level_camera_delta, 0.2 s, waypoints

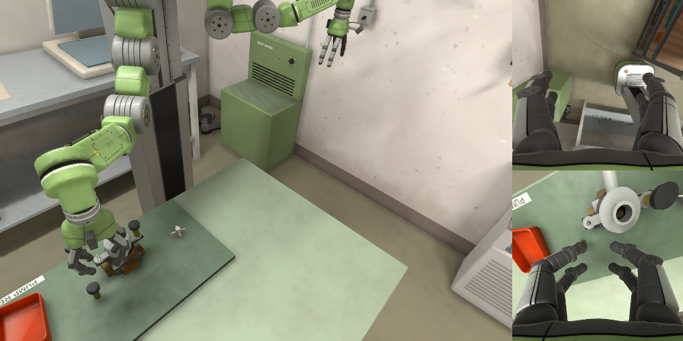R -288 618 389, -1 100 -1, 88 1 47, 36, tips 19 -26 147, 18 26 147, -18 25 146, -18 -25 147. L 344 457 1257, 0 100 0, -52 0 -86, 126, tips 18 74 147, 18 -74 147, -18 -74 147, -18 74 147. Base. Camera 745, 5 65 75, 100 -8 0

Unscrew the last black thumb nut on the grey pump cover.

R534476572501501500501t500500500i500500500m500499500r500499500 L500500500500500500500 B500500500
